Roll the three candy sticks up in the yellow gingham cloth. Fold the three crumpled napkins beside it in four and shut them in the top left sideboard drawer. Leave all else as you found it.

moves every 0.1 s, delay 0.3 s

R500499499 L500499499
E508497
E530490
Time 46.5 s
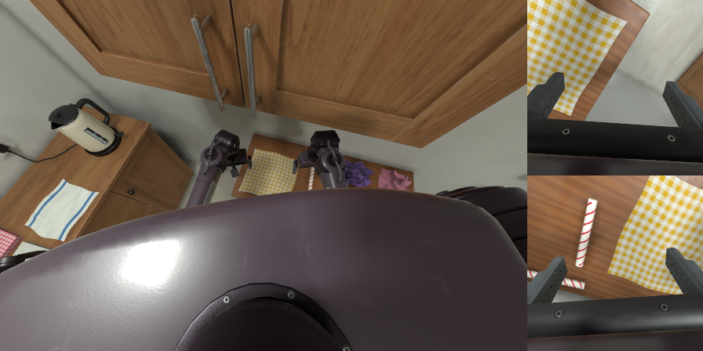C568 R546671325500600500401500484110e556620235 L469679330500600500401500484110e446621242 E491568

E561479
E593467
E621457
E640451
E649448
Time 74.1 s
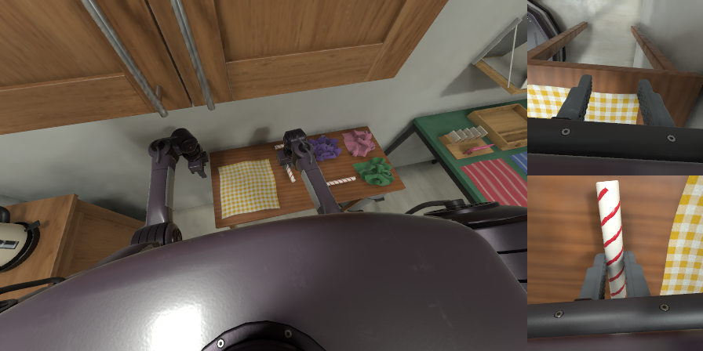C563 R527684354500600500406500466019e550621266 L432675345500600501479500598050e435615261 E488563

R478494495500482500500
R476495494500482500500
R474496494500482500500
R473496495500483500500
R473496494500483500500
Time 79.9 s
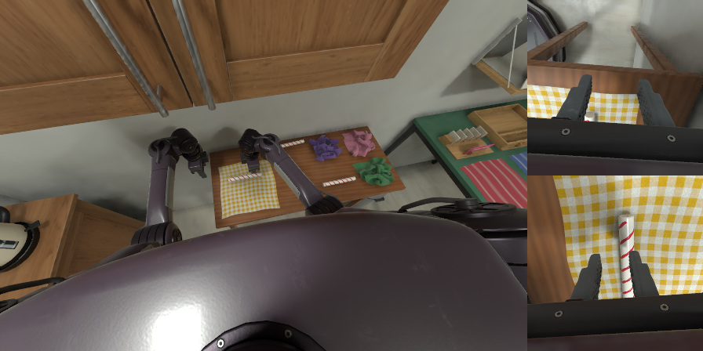C563 R490679353498600506523507403032e544617278 L432675345500600501479500598050e435615261 E488563

R542497529504499500500
R542497529504499500500
R539497528504499501503
R535497526504498501500
R530498524504498501500
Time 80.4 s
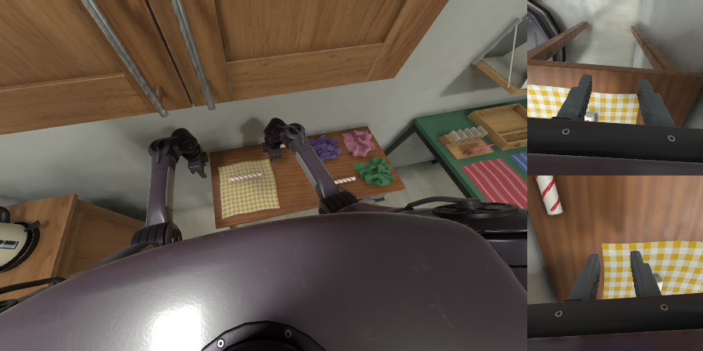C563 R513678369497599513525513404033e552615283 L432675345500600501479500598050e435615261 E488563

R524499521503499501500
R519500519503500501500
R515502516
R513505514502500500500
R511507513
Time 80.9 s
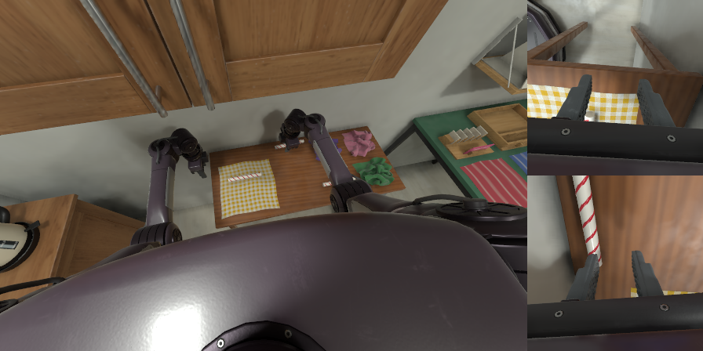C563 R528678382494598519527519406036e559611290 L432675344500600501479500598050e435615261 E488563

R510509512502500500500
R507509512
R504505506
R501500501501500500500
hold
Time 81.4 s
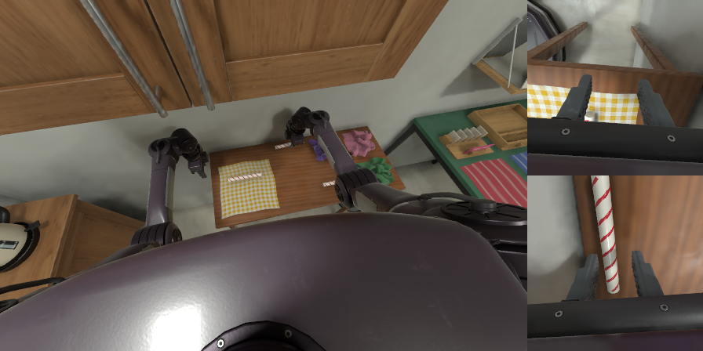C563 R533682389494598521527522406036e561608295 L432675344500600501479500598050e435615261 E488563

hold
hold
hold
R499499498
hold
hold
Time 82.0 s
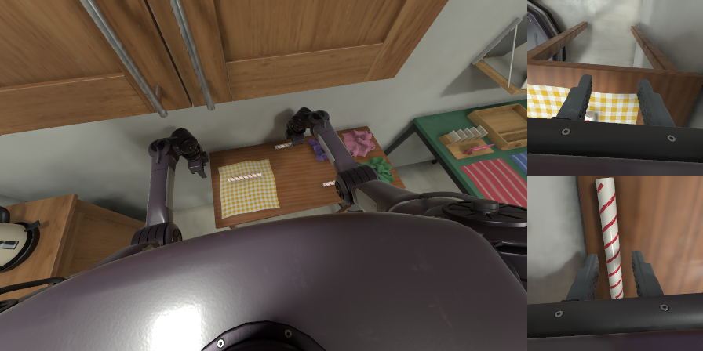C563 R534683391494597522527523406036e561606297 L432675344500600500479500598050e435615261 E488563

hold
R499504501
R498510503
R498511503
R499509502
R499506501
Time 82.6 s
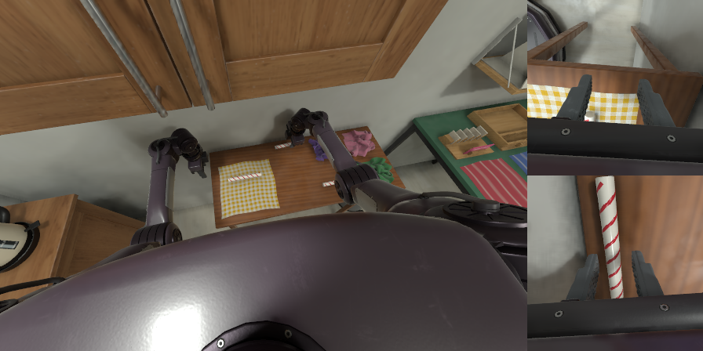C563 R533684391494597522527523406036e560606297 L432675344500600501479500598050e435615261 E488563

R500505500500500500497
R500504500
R499503499
R499502499
R500500499
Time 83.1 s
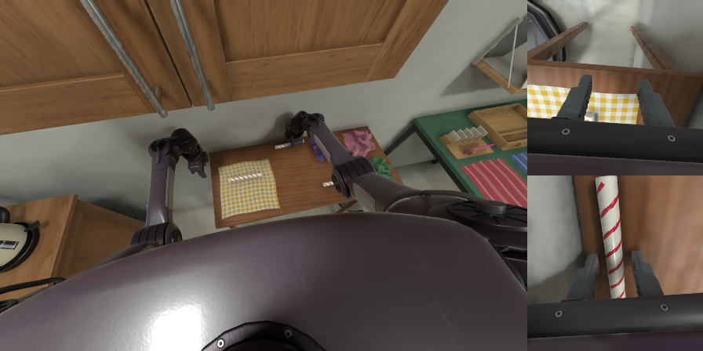C563 R533690393494597522527522406036e558603301 L432675344500600501479500598050e435615261 E488563

hold
R500499498
hold
hold
hold
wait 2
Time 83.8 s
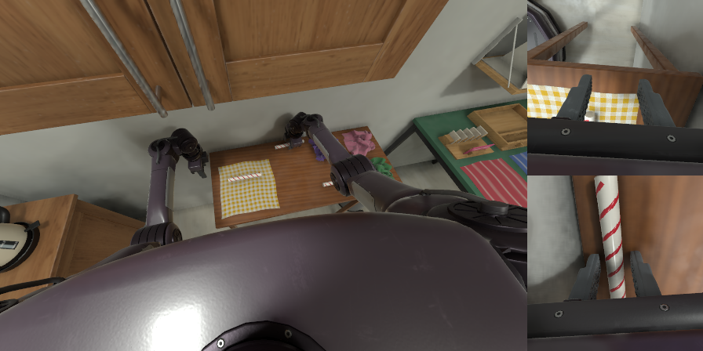C563 R533691393494597522527522406033e557602302 L432675344500600500479500598050e435615261 E488563

hold
R501498498
hold
hold
R500498498
hold
R500498498500500500497
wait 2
R500499498500500500497
hold
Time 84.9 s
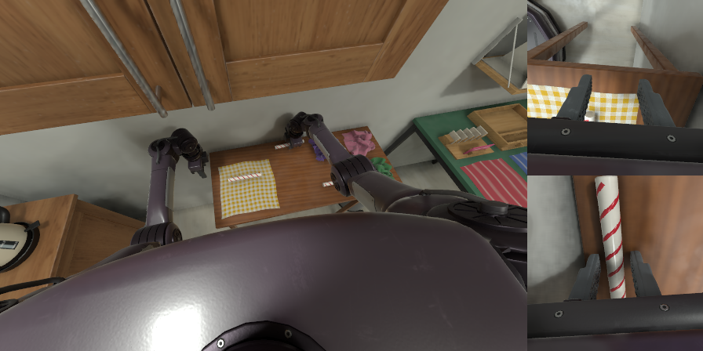C563 R533691393494597521527522406033e557602302 L432675344500600500479500598050e435615261 E488563

R500498498500500500497
hold
R500498498501500500497
hold
R500499498500500500497
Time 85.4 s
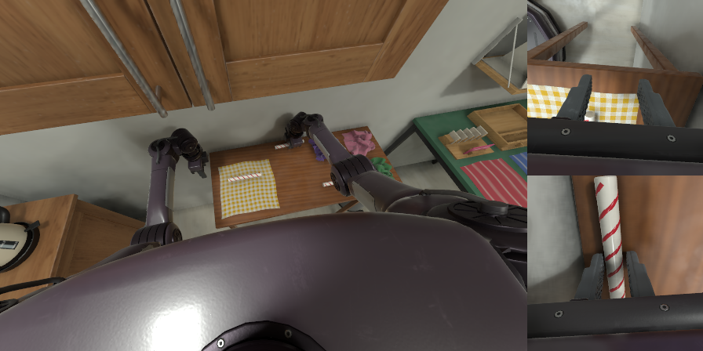C563 R533691393494598521527522406024e557602302 L432675344500600500479500598050e435615261 E488563

hold
R500499498500500500497
hold
hold
hold
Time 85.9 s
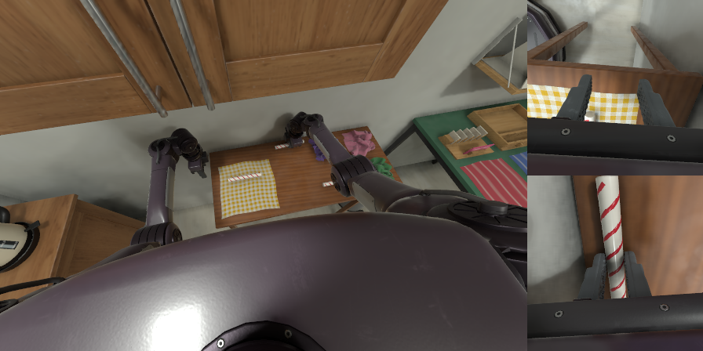C563 R533690393494597522527523406020e558603301 L432675344500600501479500598050e435615261 E488563

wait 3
R500494497
R499489496
R499486495
R499487493
R499489491
R498491490
R495493487498501500500
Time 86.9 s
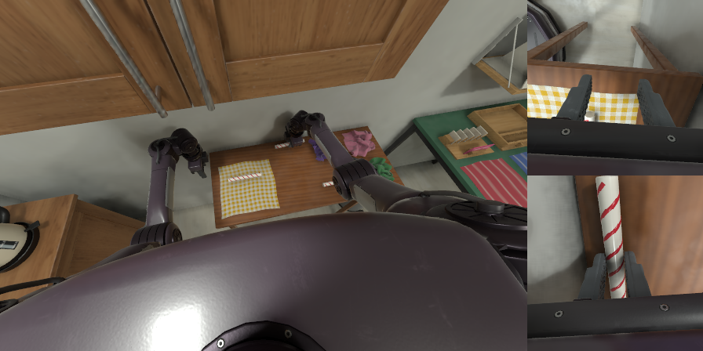C563 R533686392494597522527523406020e560605298 L432675344500600500479500598050e435615260 E488563

R491494483497501499500
R483494478497501499500
R478495472497502499500
R473495468497502499500
R469496465496501499500
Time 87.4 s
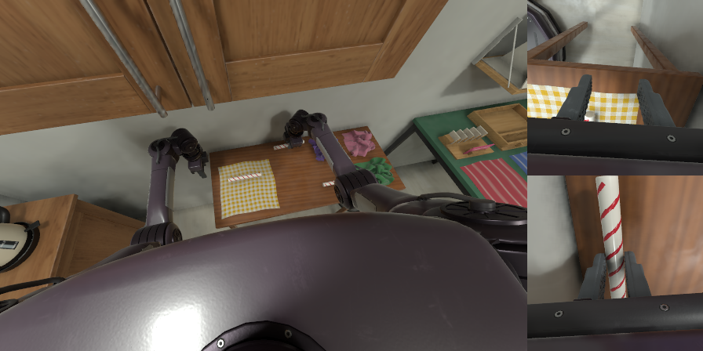C563 R530683385495598519526520406020e560610292 L432675344500600500479500598050e435615261 E488563

R466496464496501500500
R466496464496502500500
R466497464497502499500
R467498466497501499500
R470498469496501499500
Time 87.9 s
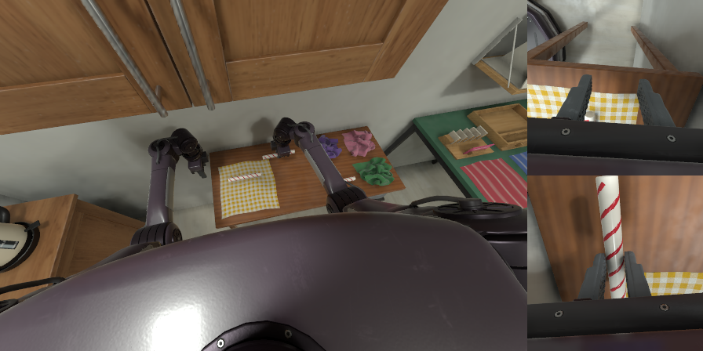C563 R515681369496599514524514404020e555615283 L432675344500600500479500598050e435615261 E488563

R472499473496502499500
R475500476
R477501477498500500500
R476502478497500500500
R477503479497500500500
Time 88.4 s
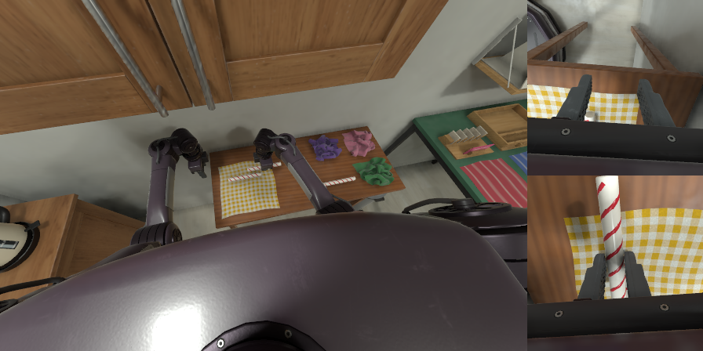C563 R498680352499600507521507402020e548619275 L432675345500600501479500598050e435615261 E488563

R479504481498500500500
R481505483498500499500
R486505487498500499500
R491505492498500500500
R496505496
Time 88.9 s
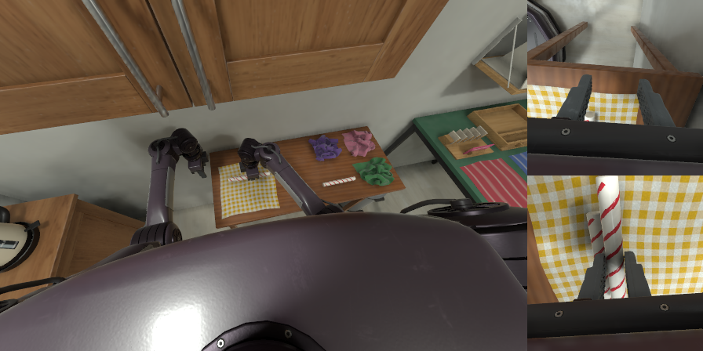C563 R484682339500600503520503402020e542619272 L432675345500600501479500598050e435615261 E488563

R499505498
R500505499
R500506499
R501506499
R501506499
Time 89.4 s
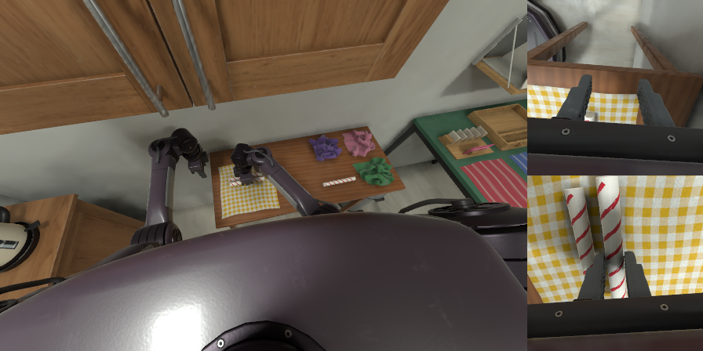C563 R480686336500600500520500402020e541618273 L432675345500600501479500598050e435615261 E488563

R500507499
R500506499
R501503500
hold
hold
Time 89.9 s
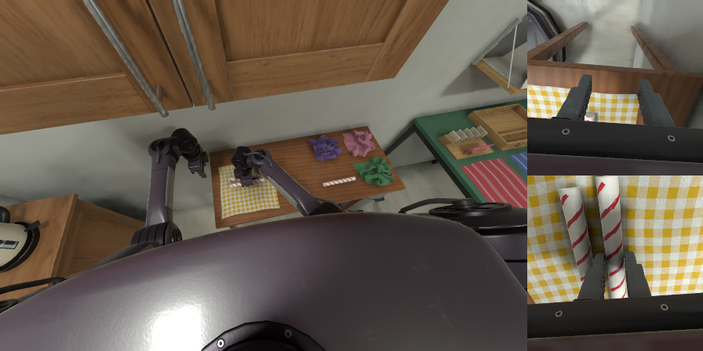C563 R480689336500600500520500402020e542618274 L432675345500600501479500598050e435615261 E488563

hold
hold
R501500499500500500506
hold
hold
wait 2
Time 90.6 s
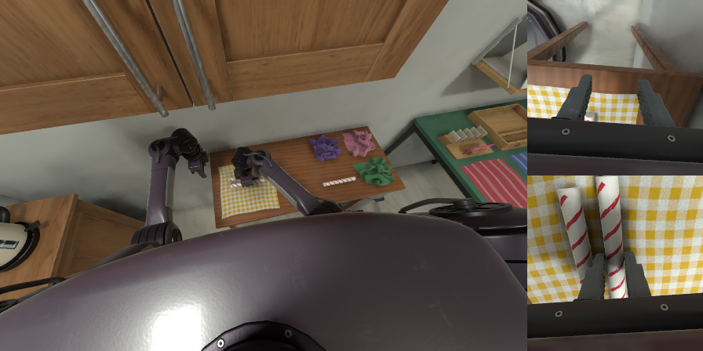C563 R480690336500600500520500402025e542618275 L432675345500600501479500598050e435615261 E488563

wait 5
R501500500
hold
hold
hold
R501491499
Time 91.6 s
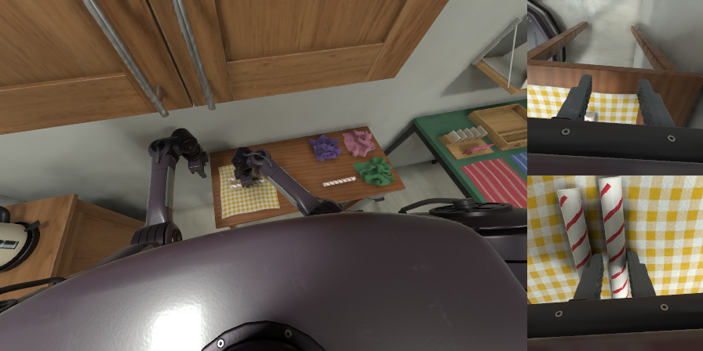C563 R480691337500600500520500402026e542618275 L432675345500600501479500598050e435615261 E488563

R501484499
R501482499
R502484499500500500503
R503487499
R504490500
R506493500
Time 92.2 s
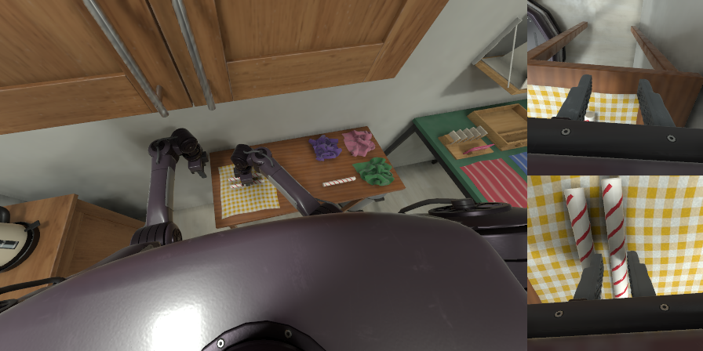C563 R480684337500600500520500402026e541618273 L432675345500600501479500598050e435615261 E488563

R510495500
R516497499500499500500
R521497499500499500503
R528497500
R532497500
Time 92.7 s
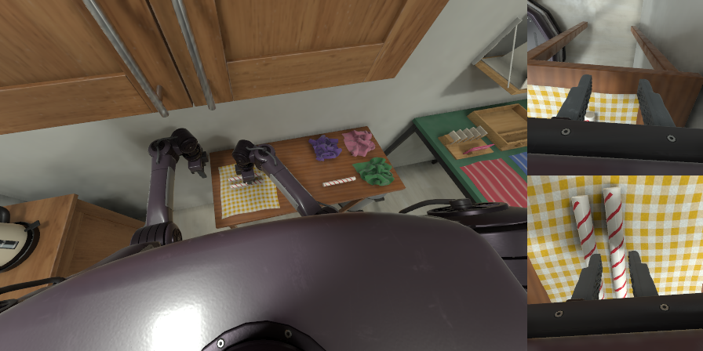C563 R484680337500600500520500402029e542619270 L432675345500600500479500598050e436615261 E488563

R536497500
R540498499
R544498499
R546498500500500500503
R548498500
